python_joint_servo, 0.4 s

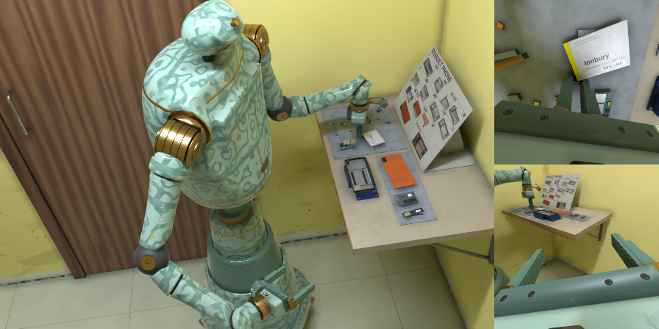R joints -14 38 -9 78 -61 77 -159, 323 -269 912, 46 88 -7, 87 -43 24, 110. L joints 6 10 33 90 145 120 -67, 319 466 837, 0 0 -100, 12 -99 0, 14. Torso joints 460. Base. Camera 741 -1170 2285, -36 64 -68, 92 37 -14
right.servo_j([-0.247, 0.667, -0.149, 1.364, -1.070, 1.344, -2.768])
right.gripper.move(0.110)
left.servo_j([0.098, 0.167, 0.569, 1.562, 2.538, 2.102, -1.162])
left.gripper.move(0.014)
torso.move(0.460)
base.move(0.000, 0.000, 0.000)

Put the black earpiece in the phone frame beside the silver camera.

left.servo_j([0.093, 0.173, 0.563, 1.580, 2.534, 2.125, -1.167])
left.gripper.move(0.011)
